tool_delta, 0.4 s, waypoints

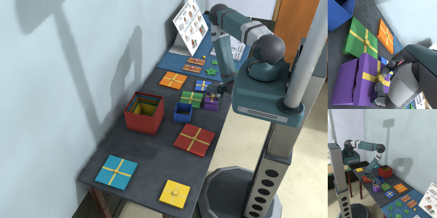R 242 1138 1214, 15 94 30, -71 -11 69, 7, tips 17 30 107, 18 60 108, 7 44 68. Base. Camera 1213, -3 71 70, 100 4 0

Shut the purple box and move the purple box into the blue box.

R503499508498499499498t500501499i500497499m500500500 B500500500
